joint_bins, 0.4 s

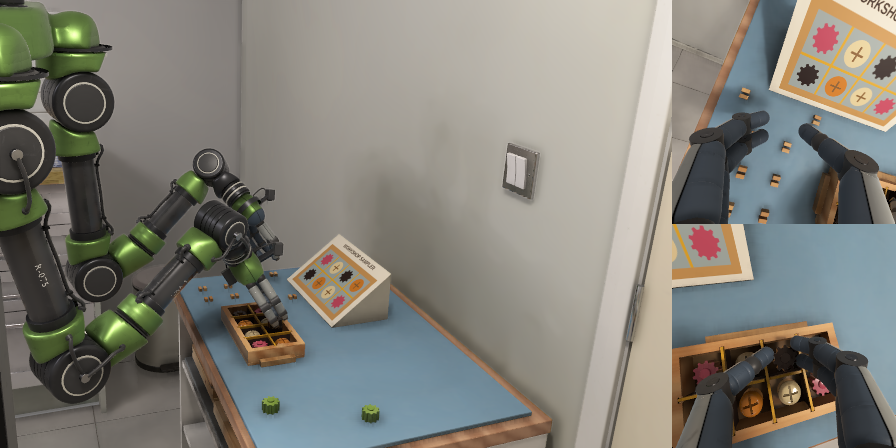R joints -37 6 123 16 -92 109, 481 52 67, 53 -7 -85, 18 -96 19, 20, tips 0 -20 146, 12 15 146, -12 20 147. L joints 27 -4 138 46 -98 109, 469 315 100, 43 10 -89, 51 -85 15, 32, tips 0 25 145, 12 -24 146, -12 -24 147. Torso joints 514. Base. Camera 441 -1228 683, 11 94 -31, 99 -10 5

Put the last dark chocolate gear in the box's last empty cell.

128 127 127 127 130 129 41 128 126 129 128 128 128 128 132 129 128 128 128 128 128 128 64 128 128 128 128 128 128 128 128 128 128 128 128 128
